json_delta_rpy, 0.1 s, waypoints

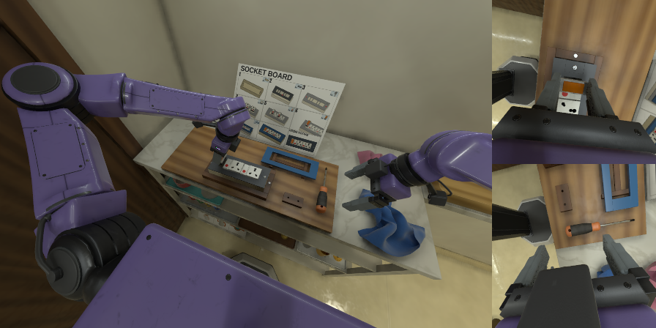R 415 -166 172, 0 37 -93, 100 -1 0, 94. L 424 250 119, 0 30 -95, 100 -1 0, 44. Base. Head 22 55. Camera 117 27 587, 53 21 -82, 37 -93 0

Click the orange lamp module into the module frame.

{"right": {"position": {"x": 0.0, "y": -0.1, "z": 0.0}}, "left": {"position": {"x": 0.4, "y": 0.0, "z": -9.2}, "rotation": {"roll": -0.1, "pitch": 0.5, "yaw": 0.0}, "grip": 0.34}, "head": {"pan": 0.3, "tilt": -0.1}}
